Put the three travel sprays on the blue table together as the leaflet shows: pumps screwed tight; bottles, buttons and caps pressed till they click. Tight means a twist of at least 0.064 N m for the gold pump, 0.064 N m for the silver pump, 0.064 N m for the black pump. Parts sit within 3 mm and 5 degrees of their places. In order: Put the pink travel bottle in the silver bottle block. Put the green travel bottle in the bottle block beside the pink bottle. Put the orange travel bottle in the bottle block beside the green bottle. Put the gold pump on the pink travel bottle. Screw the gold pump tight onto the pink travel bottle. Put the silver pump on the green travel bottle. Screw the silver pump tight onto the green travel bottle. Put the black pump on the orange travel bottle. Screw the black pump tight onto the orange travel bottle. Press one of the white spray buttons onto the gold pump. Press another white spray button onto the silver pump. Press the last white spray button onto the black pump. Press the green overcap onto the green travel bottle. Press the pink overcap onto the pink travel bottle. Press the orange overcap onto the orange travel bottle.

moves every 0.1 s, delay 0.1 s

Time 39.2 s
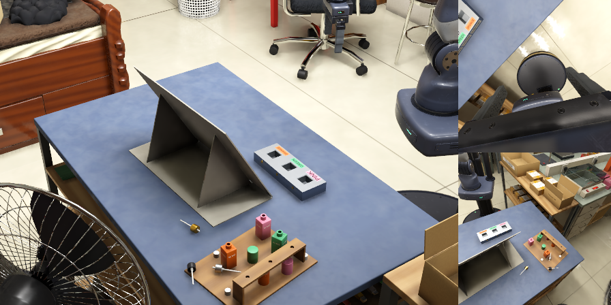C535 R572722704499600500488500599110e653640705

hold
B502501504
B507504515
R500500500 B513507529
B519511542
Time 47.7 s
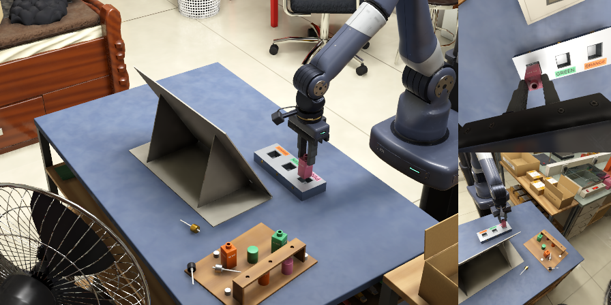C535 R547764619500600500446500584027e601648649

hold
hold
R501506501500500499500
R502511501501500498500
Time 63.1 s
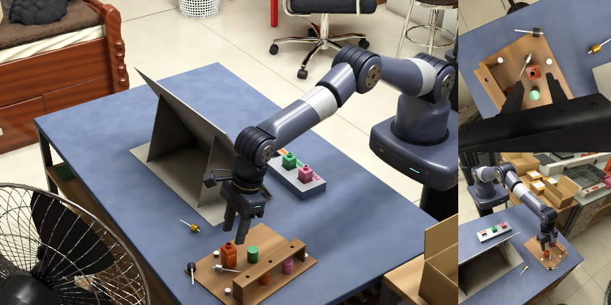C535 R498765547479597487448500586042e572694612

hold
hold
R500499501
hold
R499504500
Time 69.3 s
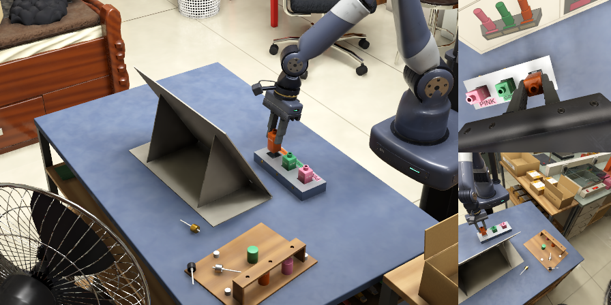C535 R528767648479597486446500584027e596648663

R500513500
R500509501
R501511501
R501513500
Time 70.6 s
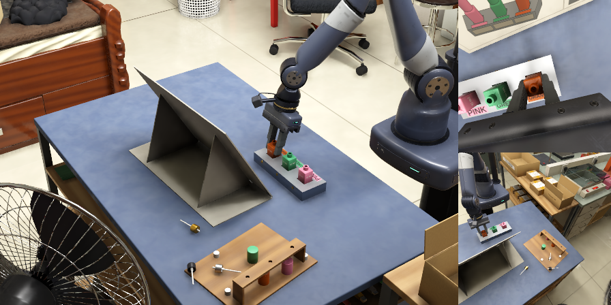C535 R528777648479597487446500584027e589652662

hold
hold
R501498500500500500515
R500499500
hold
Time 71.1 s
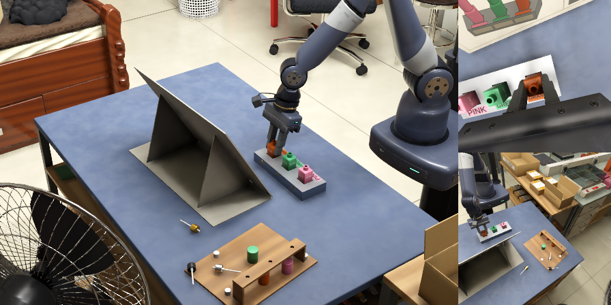C535 R528777648479597487446500584028e589652662

hold
hold
R503484502
R504467503501499501500
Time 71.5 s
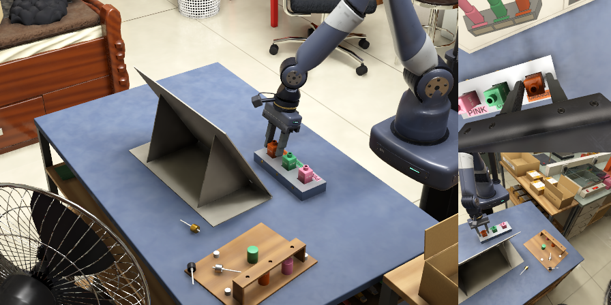C535 R528776648479597487446500584042e589652662

R505457503503495502500
R505455502506491503500
R505458494508488505500
R505464482509485505494
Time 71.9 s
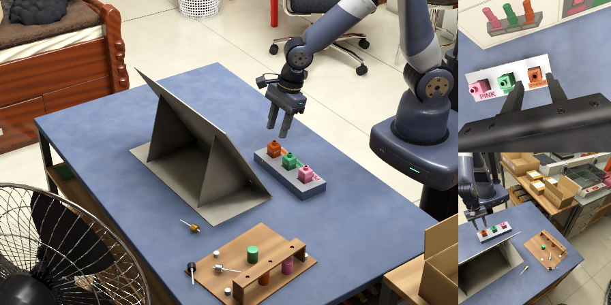C535 R530759649477597490440494580042e604645664

R504478470510485504500
R502490461511485504500
R501497457511485504500
R501499456510485504500
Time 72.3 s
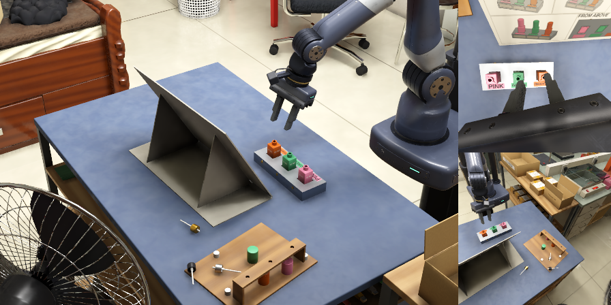C535 R531749637471596499425478563036e612643660

R499500457510485504500
R496500457511486503500
R493500457511486503500
R490500458511485503500
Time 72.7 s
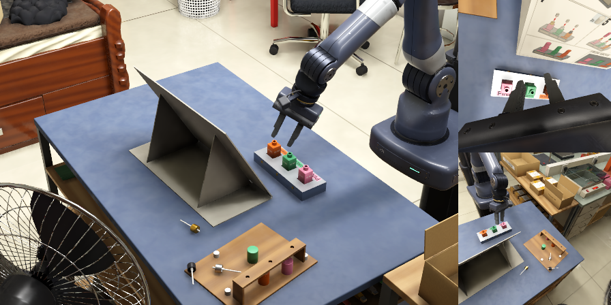C535 R530748618465593508415465540036e608645651

R487500460512486502500
R483499461512486501500
R479499462512486501500
R475499464512486501500
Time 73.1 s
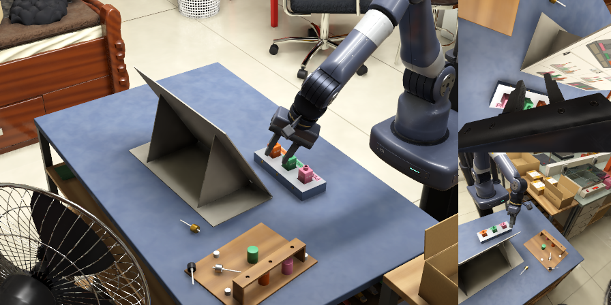C535 R524748599460590517410458513036e601652638

R472500466512486501500
R469500469512487501500
R467499472513487501500
R465499474513487500500
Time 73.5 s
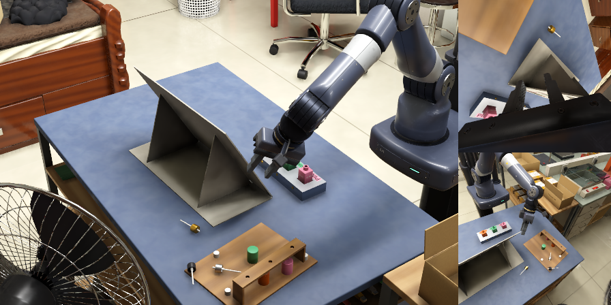C535 R512748584455586525411457486036e592663624

R463499475513487500500
R462501477513487500500
R464509481514487500500
R467518487514488500500
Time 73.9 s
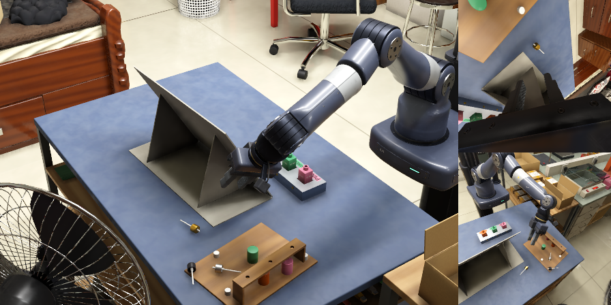C535 R496748572450580533415464461036e581681612

R475529496514488499500
R482537504514488498500
R488540507514489498500
R491541508514489498500
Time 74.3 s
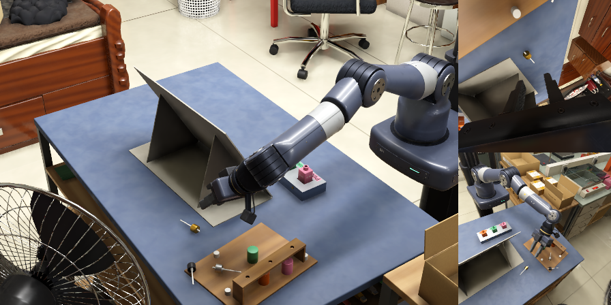C535 R484760570446574541424477439036e574702606

R493534508512491499500
R494525507509493499500
R497514504505496499500
hold
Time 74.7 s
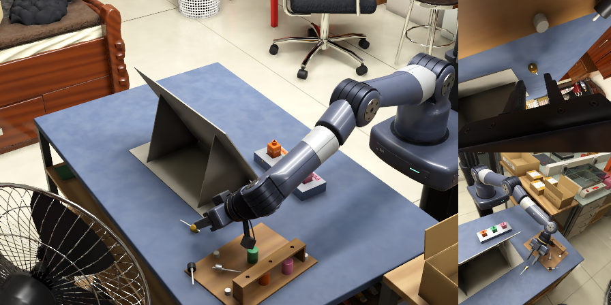C535 R481776573442567546432492427036e571713604

hold
hold
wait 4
R494507507
R487515512
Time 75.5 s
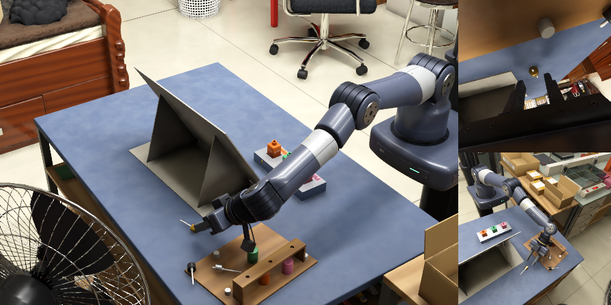C535 R481777573442567546433493426036e571714604

R486516513
R489512510
R494506506
hold
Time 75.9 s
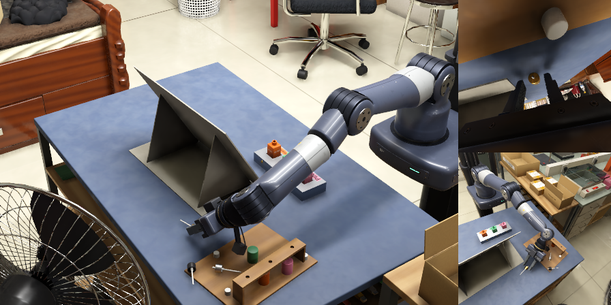C535 R475783577442567547433493426036e568720606

hold
R501499501500501500464
hold
hold
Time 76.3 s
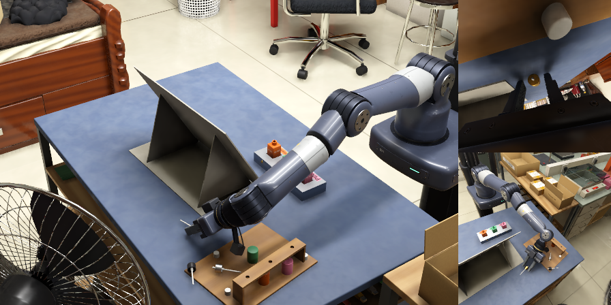C535 R475784578442567547433493427033e568721606

hold
hold
hold
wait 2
R501483500
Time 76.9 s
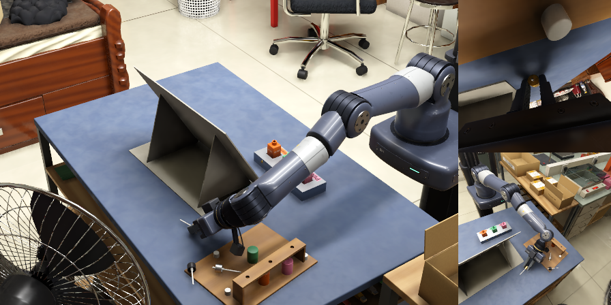C535 R475784578442567547432493427019e568721606

R502466498498499498500
R506456496494499492500
R510454494490500487500
R512453492488500486500
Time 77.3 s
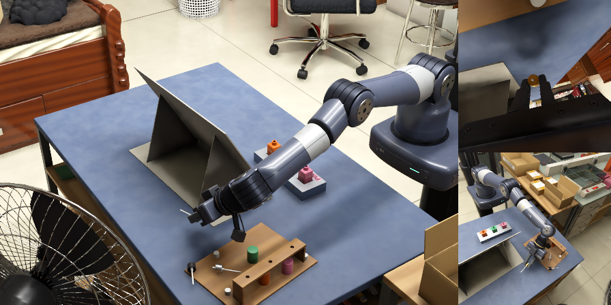C535 R476772577445572544433494426019e568712607

R514453491488500485500
R519455494488500485500
R526461497488500486500
R533473502490500487500
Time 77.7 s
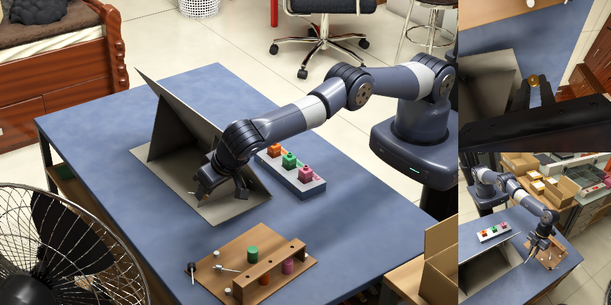C535 R482752573463588529432495427019e568703611

R537489507491500488500
R539497511491500488500
R544498516489500487500
R547499520488499486500
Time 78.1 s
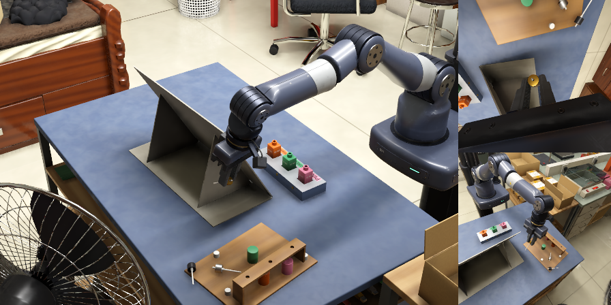C535 R498745575479597515431497427019e575681619

R547498525488499485500
R545499529488500485500
R541499532488500485500
R537498536488499485500
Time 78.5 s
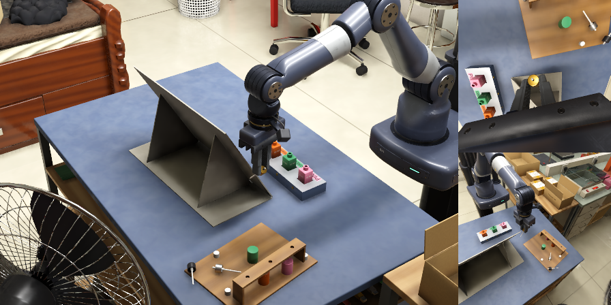C535 R518745585500600496431497427019e584663633

R534498539488499485500
R530498541489499485500
R526497543489499485500
R524499545488499485500
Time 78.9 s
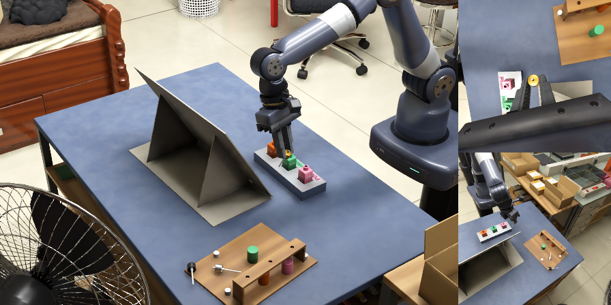C535 R533745601522595479432499427019e589654647

R523506542488500485500
R522513535488500486500
R518520518490499489500
R512521505493499492500
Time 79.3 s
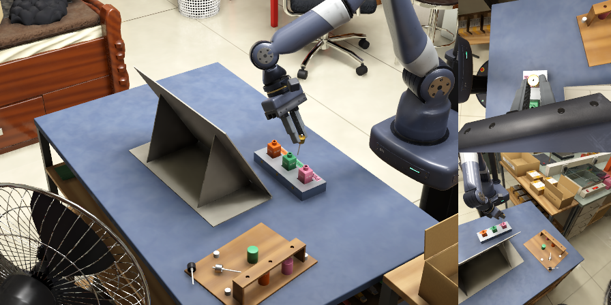C535 R544747618541583462432500427019e588653657

R506513500
R502504500500500499500
hold
hold
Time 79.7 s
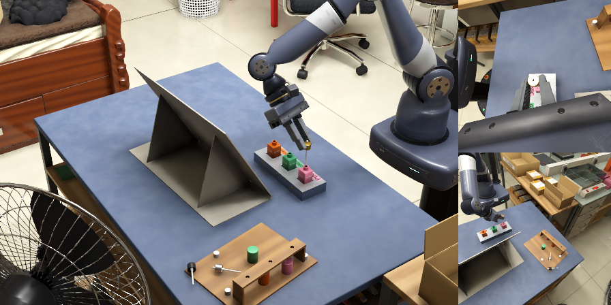C535 R547753619547577457433500426019e583656657

R501506500
R501513500499500499500
R501518500
R500520500
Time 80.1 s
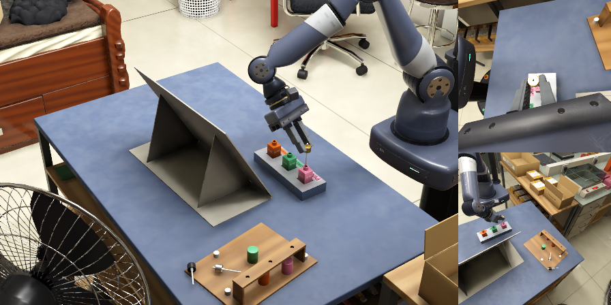C535 R547756619548576457433501426019e581657657

R500520500
R500519501
R500511501
hold
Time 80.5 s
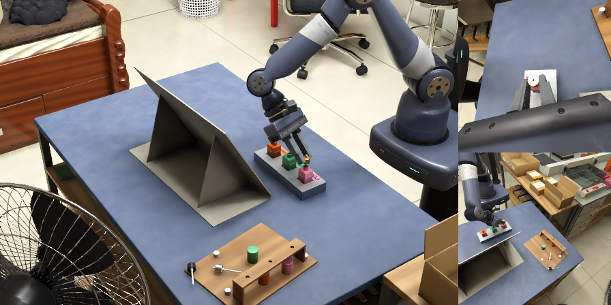C535 R547765619548576457433501426019e576661656

hold
R501501500
R501502499
R501503500
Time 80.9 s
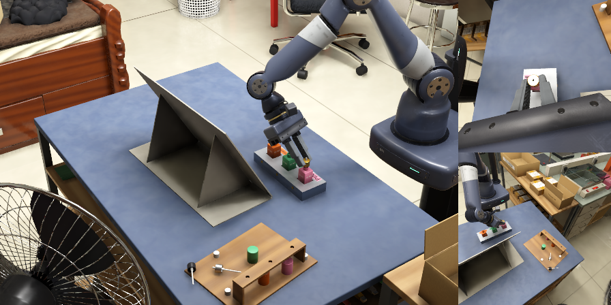C535 R547767619548576457433501426019e576662656

R500503500
R500503501
R501503501
hold
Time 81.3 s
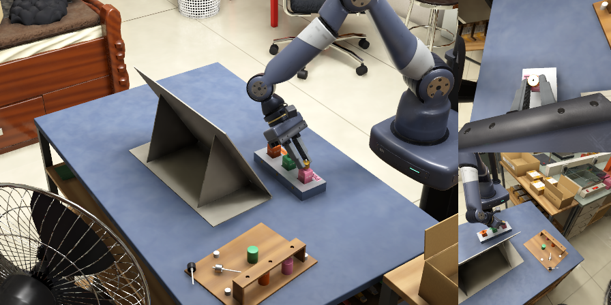C535 R547768619548576457433501426019e575662656

hold
hold
R500500500500500500512
hold
hold
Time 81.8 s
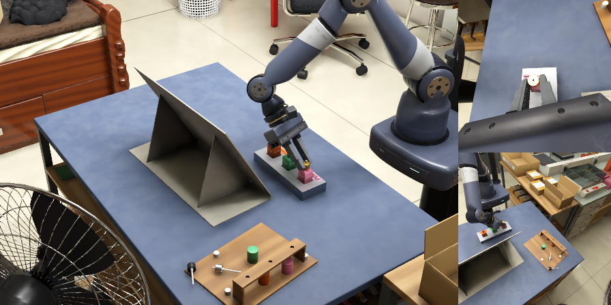C535 R547769619548576457433501426025e575663656

R501499501
R501498501502499503500
R501498500504498507500
R501498500506496511500
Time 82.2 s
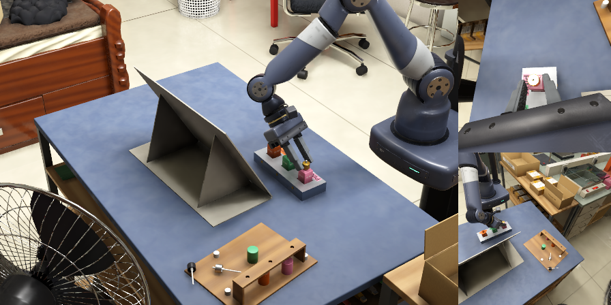C535 R547769619547577458433500426031e576662656

R500498500508495514500
R501499500509494515500
R501500500509494515500
R500501501509494515500
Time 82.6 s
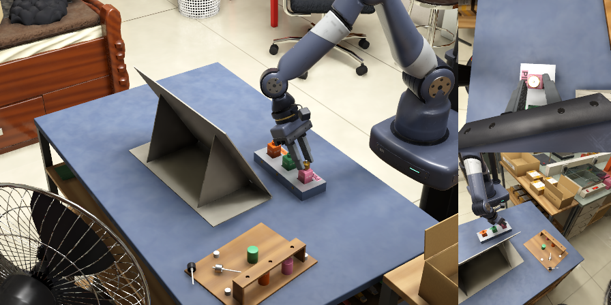C535 R547768619534589470439497421031e584656653

R500501501510494514500
R501500500511494514500
R501500500511494514500
R500501501509494512500
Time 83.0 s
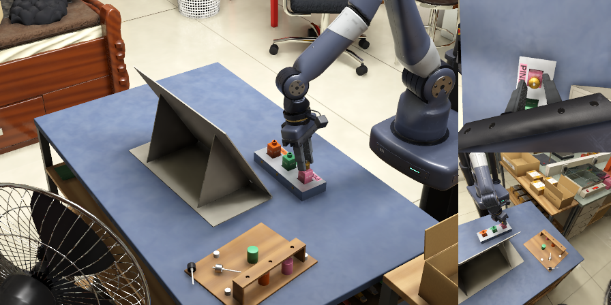C535 R547769619515598487447497415031e593652650

R500501501508495510500
R500500501505488507500
R501500501502475503500
R500500501500466501500
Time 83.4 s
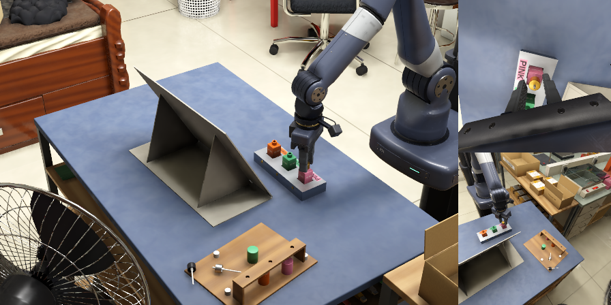C535 R547769619501600499458500409031e598650648

R500500500500463500500
R500499500500471500500
R501499500500486500500
hold
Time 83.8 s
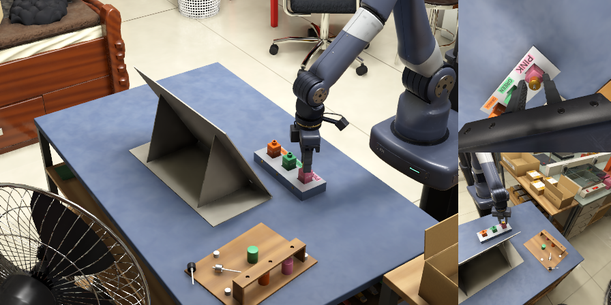C535 R547769619500600500506500400031e598650647

R500500501
R500500501
hold
R500500500500501500469
hold
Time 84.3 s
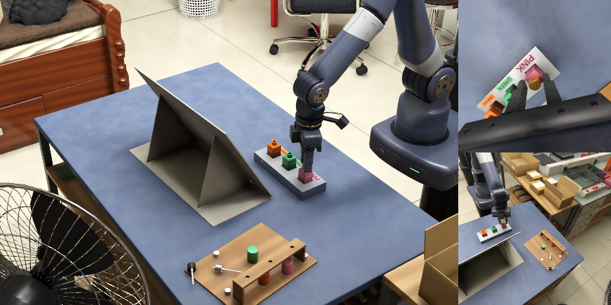C535 R547769619500600500509500400031e598650647

hold
R501499501
hold
hold
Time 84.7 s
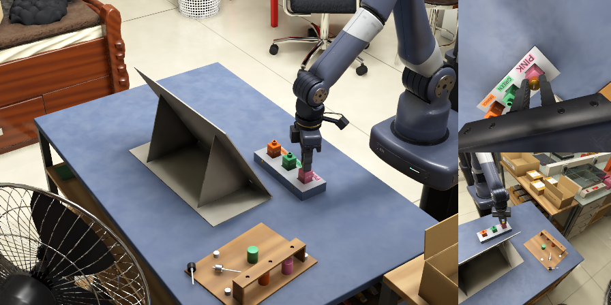C535 R547769619500600500509500400019e598650647

R501499501500503499500
R501499501500522500500
R501499501500542500500
R501499501500551500500
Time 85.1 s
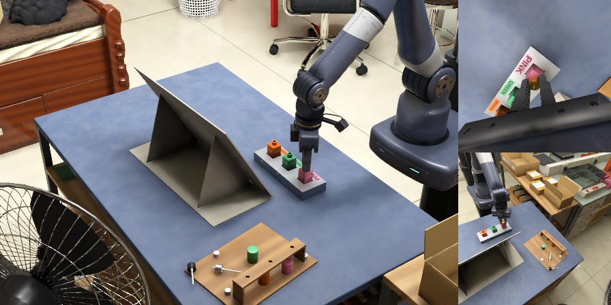C535 R547769619500600500486500401019e598650647

R501499501500554500500
R501499501500553500500
R501499501500553500500
R501499501501552500500
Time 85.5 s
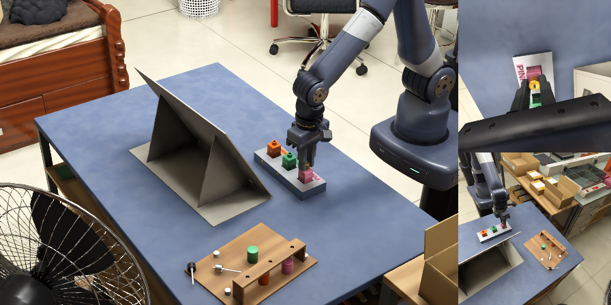C535 R547769619500600500419500442019e598650647

R501499501501553500500
R501499501500553500500
R501499501500553500500
R501499501501553500500
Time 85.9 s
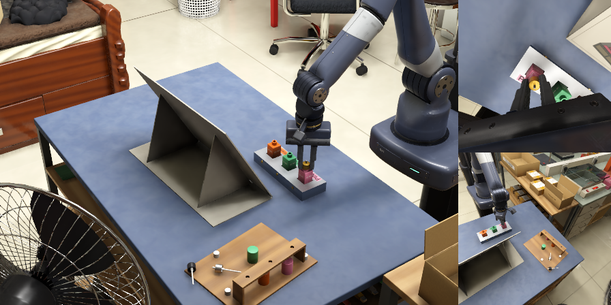C535 R547769619500600500402500518019e598650647

R501499501501553500500
R501498501500553500500
R501498501500553500500
R501498501501553500500
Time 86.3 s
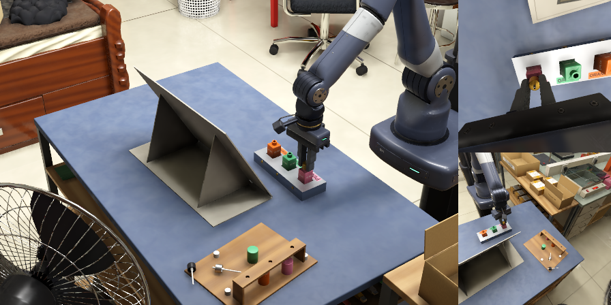C535 R547769619500600500445500584019e598650647

R501498501501552500500
R501498501500552500500
R501498501500554500500
R501498501501554500500
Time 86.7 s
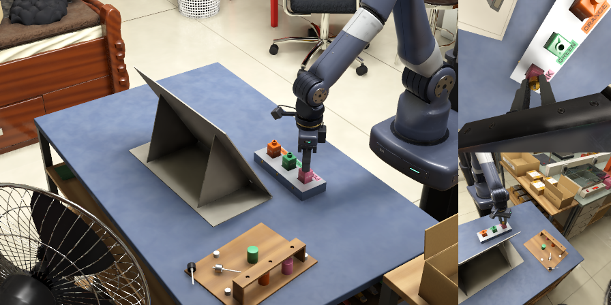C535 R547769619500600500522500597019e598650647

R501498501501553500500
R501498501500553500500
R501498501500553500500
R501498501501552499500
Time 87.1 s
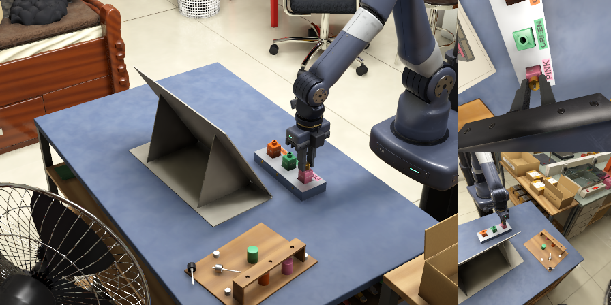C535 R547770619500600500586501551019e598650647

R501498501501553499500
R501498501500554500500
R501498501500553500500
R501498501501553500500
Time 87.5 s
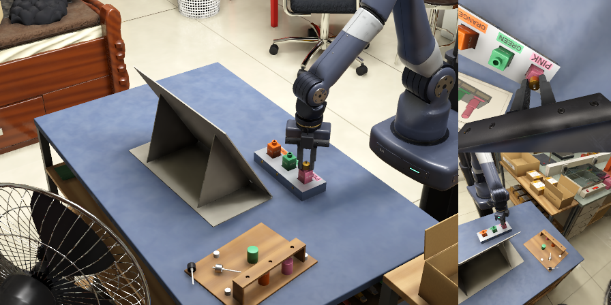C535 R547770619500600499596500473019e598650647

R501498501501549500510
R501498501500531500508
hold
hold
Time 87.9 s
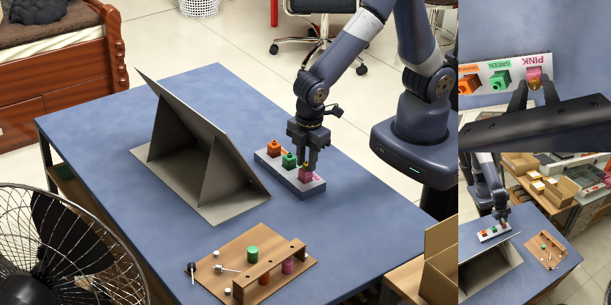C535 R547769619500600500566500425027e598650647

R500499500500496499500
R500499500500478499500
R500500501500459500500
R500500501500451501500
